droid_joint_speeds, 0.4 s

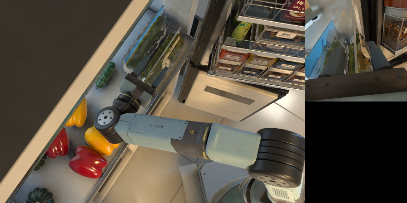R joints -39 20 23 101 -80 102 -57, 640 357 114, 70 -69 -18, -70 -71 0, 54. Camera 333 426 1182, 19 -4 -98, -20 -98 0

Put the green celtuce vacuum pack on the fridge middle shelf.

[0.01, 0.00, -0.01, 0.01, -0.02, -0.01, 0.01, 0.59]
